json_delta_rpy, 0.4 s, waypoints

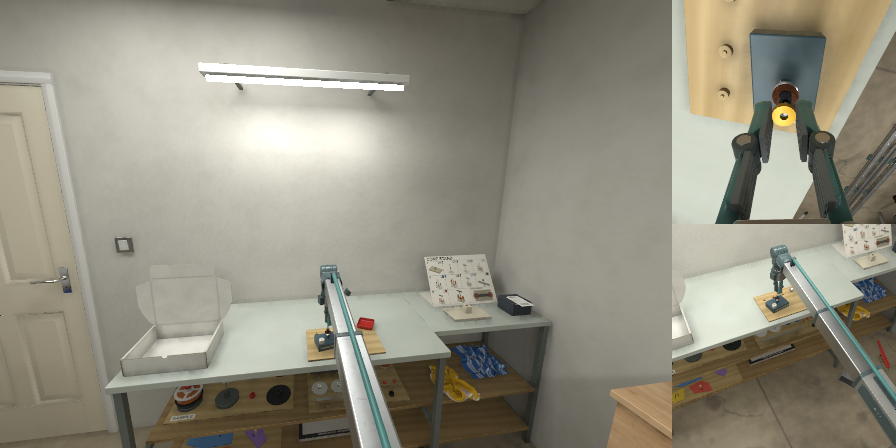R 1064 -135 125, 0 0 -100, -99 -14 0, 19. Base. Camera 44 143 765, 94 -29 -18, -29 -96 0

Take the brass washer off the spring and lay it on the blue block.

{"arm": {"position": {"x": 10.3, "y": -30.9, "z": -26.4}, "rotation": {"roll": 0.0, "pitch": -0.1, "yaw": 0.0}, "grip": 0.12}, "base": {"forward": 0.0, "left": 0.3, "turn_left": 0.0}}
